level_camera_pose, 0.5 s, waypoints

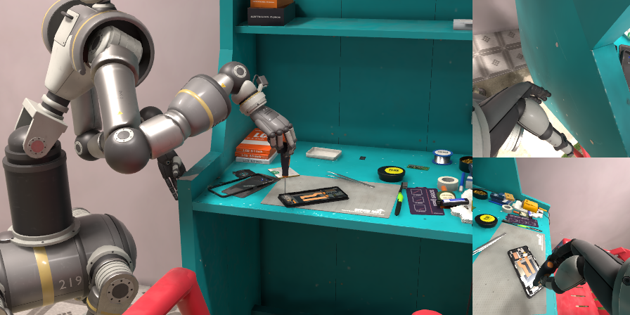R 94 535 1539, 18 97 18, 71 -1 -70, 14, tips 13 25 104, 20 53 106, 5 50 105, -9 37 47, -18 35 43. L -156 679 1697, 25 41 -88, -31 -83 -47, 81, tips 13 10 103, 18 -89 104, 3 -89 105, -11 -90 102, -24 -88 86. Camera 1407, -1 34 94, 100 3 0
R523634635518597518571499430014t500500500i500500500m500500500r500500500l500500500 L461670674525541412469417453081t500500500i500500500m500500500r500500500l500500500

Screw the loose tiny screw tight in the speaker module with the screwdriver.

R524634635512597523589500454000t504510497i498490496
